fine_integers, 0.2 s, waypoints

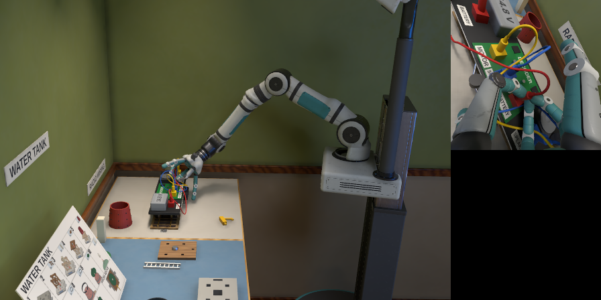R 790 64 101, 59 60 -54, 64 -76 -14, 8, tips 0 -12 131, 90 -29 145, 9 9 131, -1 12 132, -111 -36 131. Base. Camera 165 1856 902, 21 -92 -33, -97 -23 3
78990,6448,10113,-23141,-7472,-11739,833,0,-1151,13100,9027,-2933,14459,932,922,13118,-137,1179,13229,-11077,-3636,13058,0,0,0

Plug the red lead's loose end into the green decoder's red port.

79114,6442,10177,-23104,-7357,-11849,0,0,808,11356,9101,-2925,14469,-415,-571,11518,470,-725,11414,-11031,-3607,13109,5,5,0
